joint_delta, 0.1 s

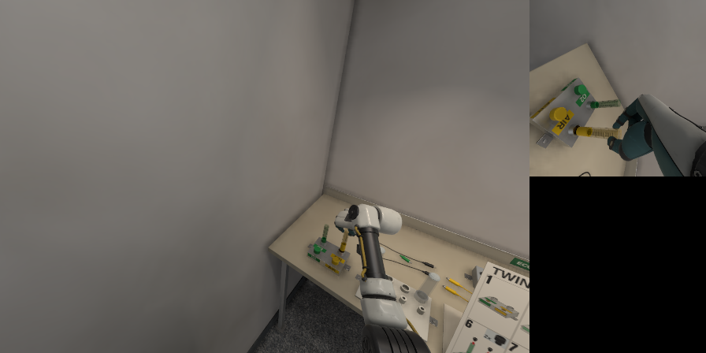R joints 43 3 71 21 -71 -68, 682 -228 157, 42 -27 -87, 55 84 0, 6, tips 15 30 124, 16 58 126, 7 45 63, -11 42 56, -22 42 51. Torso joints 439. Base. Camera 84 9 719, 86 12 -49, 14 -99 0

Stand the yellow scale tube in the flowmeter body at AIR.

R499498494499508498494t502516495i503484494m500499501r500500500l500500500 B500500500
